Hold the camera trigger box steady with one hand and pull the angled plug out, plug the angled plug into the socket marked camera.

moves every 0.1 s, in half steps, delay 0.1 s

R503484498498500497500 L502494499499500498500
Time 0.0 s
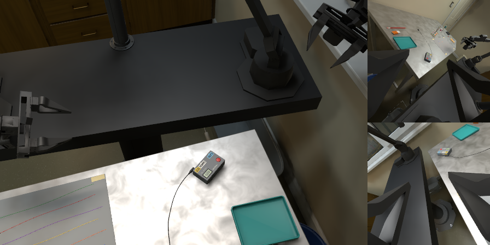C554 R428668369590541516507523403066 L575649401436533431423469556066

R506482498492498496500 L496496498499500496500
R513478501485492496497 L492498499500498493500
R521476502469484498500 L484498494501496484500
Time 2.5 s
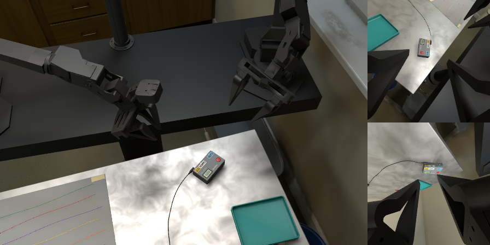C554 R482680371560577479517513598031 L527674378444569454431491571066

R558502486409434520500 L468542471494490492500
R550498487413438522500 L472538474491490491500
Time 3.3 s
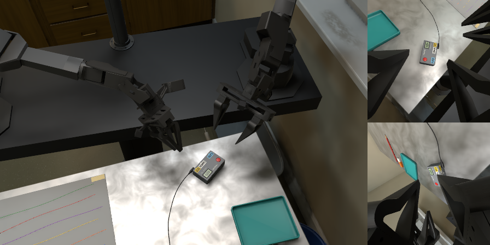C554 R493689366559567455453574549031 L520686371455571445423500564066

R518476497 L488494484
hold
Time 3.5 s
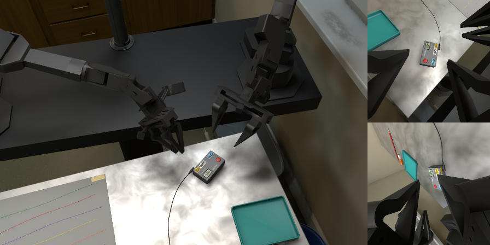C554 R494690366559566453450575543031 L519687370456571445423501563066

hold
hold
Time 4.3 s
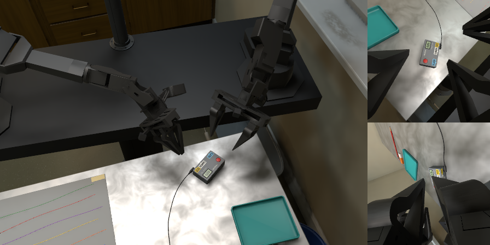C554 R494691365559565453450576541013 L518691369458574447422500562066

R505516511499496496500 L467562477515502487500
R508520511 L467562474512502489500
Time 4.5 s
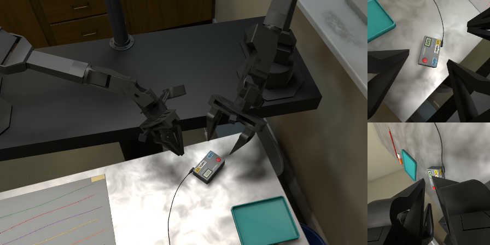C554 R494693366559565453450576542013 L516697368461578451421500562066

R510522510 L469556470507502493500
R511522509499496496500 L472546471
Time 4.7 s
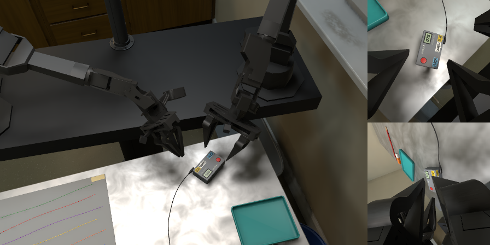C554 R494696366560565453450576541013 L514703367464582455422500562066

R513522508 L476536473
R516512498500498493500 L482522478
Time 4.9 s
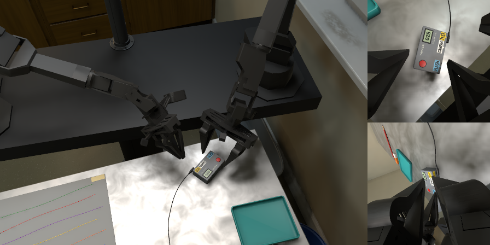C554 R495699367560565454449576541013 L512708366465583457422500562066

R519504492499500491500 L486510480
R521498488 L488500484
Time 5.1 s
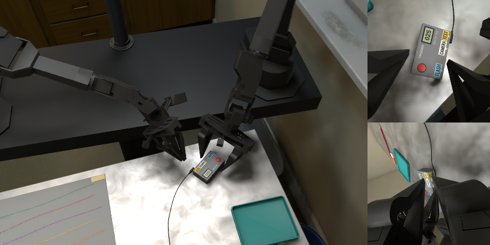C554 R495702367560565454449576541013 L512711365465583457422500563066

R520494486499500491500 L490492485494498502460
R520486486 L491488487494498502460
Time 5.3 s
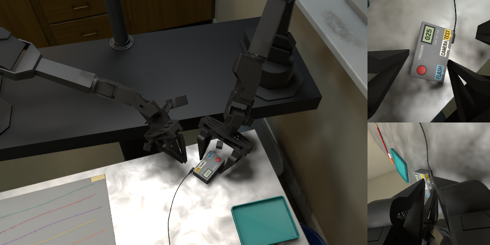C554 R496705366560565454450576541013 L511712365465583457422500562066

R519484489 L491488491496500501460
R517480490 L497504502502502499490
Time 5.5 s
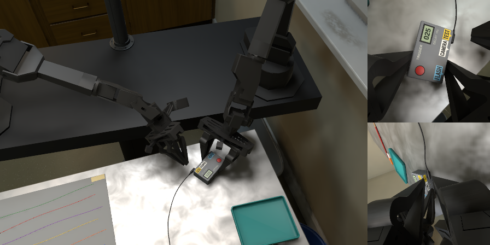C554 R497706366561565454450576541013 L511712364466583456421500562049

R516476491 L500522514508504497490
L507538527514504495490
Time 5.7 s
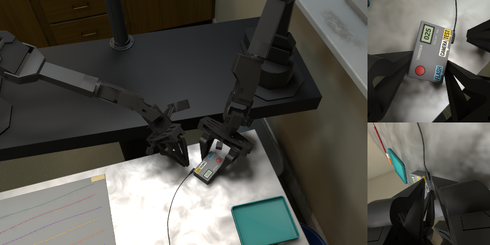C554 R497707366561565454450576541013 L511712364466583456421500562049

L511552536519506492500
L513554540520506491500
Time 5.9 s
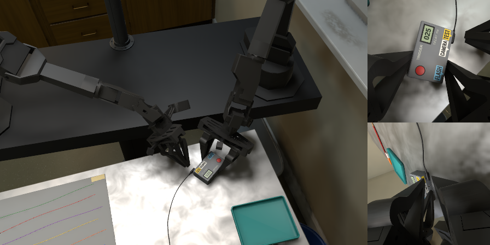C554 R497707366561565454450576541013 L511712364465583456421500562049

hold
hold
R515474490
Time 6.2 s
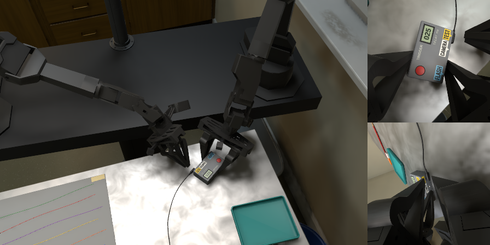C554 R497707365561565454450576541013 L511712364465583457421499562049

R518476485
R522482479500502493500
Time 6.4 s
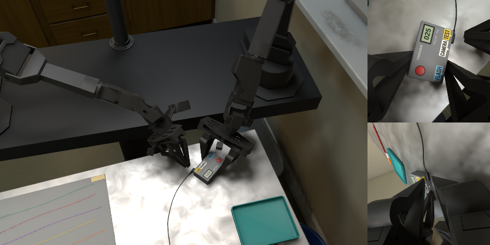C554 R498708365561565454450576541013 L511712364465583457421499562049

R524484475
R523484474
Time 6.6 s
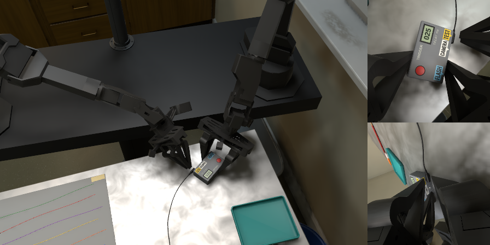C554 R499709364561565454450576541013 L511712364465583457421499562049

R523482477
R519478482
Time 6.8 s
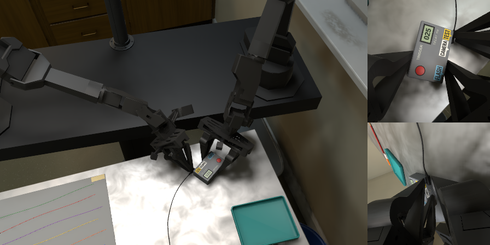C554 R500710363561565454450576542013 L511712364465583457421499562049

R517476486
R516474484
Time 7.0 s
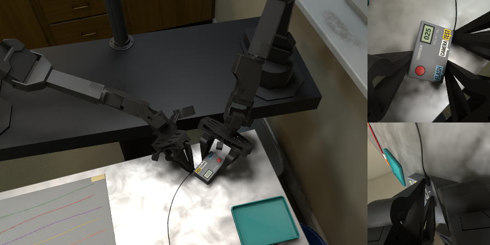C554 R500710363561565454450576542013 L512712364466583457421499562049

R513474484497500492488
R513472484
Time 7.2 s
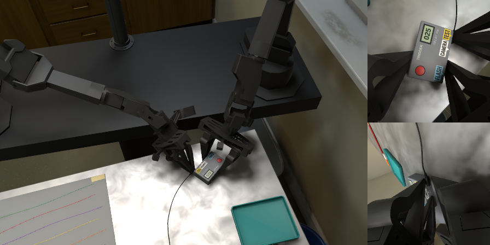C554 R501710363561565454451576542008 L512712364466583457421499562049

R511474485
hold
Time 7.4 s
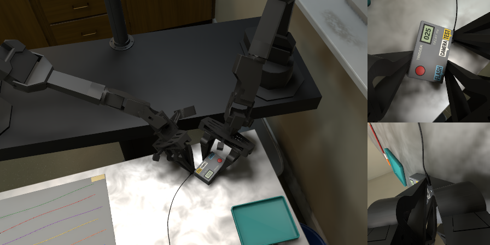C554 R501710362561565454451576542006 L512712364466583457421499561049

R511474485498502494500
hold
hold
